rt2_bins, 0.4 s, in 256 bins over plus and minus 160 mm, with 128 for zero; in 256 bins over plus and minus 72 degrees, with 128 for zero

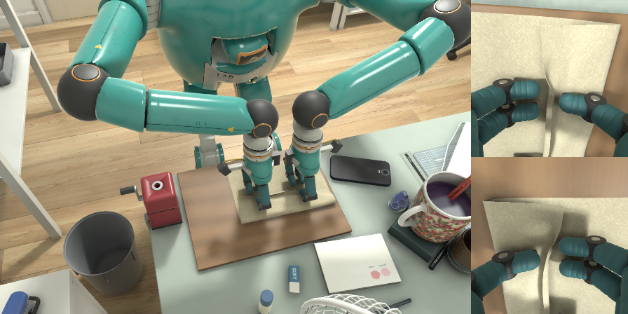R 492 -56 15, 10 0 -99, -99 -3 -10, 16, tips 0 -17 129, 12 16 131, -12 16 131. L 496 45 16, 11 0 -99, 99 1 11, 16, tips 0 17 130, 12 -16 131, -12 -16 130. Base. Camera 931 -219 767, -59 15 -79, 25 97 0

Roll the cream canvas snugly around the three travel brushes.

0 110 133 133 128 136 128 221 128 128 128 128 128 128 128 128 128 110 133 132 128 136 128 222 128 128 128 128 128 128 128 128 128 128 128 128
